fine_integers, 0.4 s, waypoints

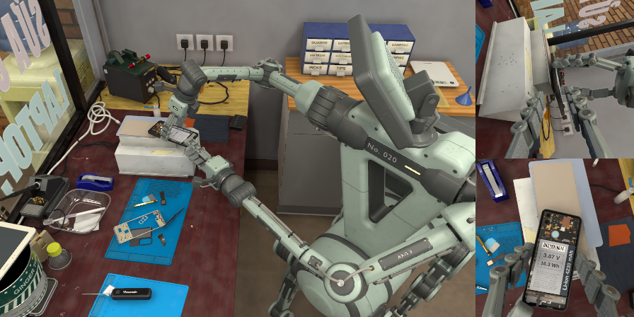R 317 -609 161, 15 -38 -91, -94 -35 0, 69. L 317 -517 139, -3 -100 0, 0 0 100, 34. Camera 790 231 910, -49 -55 -68, -75 66 0
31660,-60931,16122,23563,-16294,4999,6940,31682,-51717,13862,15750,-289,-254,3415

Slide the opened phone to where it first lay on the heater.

33953,-65483,16787,25013,-14437,5363,5969,31761,-46920,14362,15721,-232,-306,3414
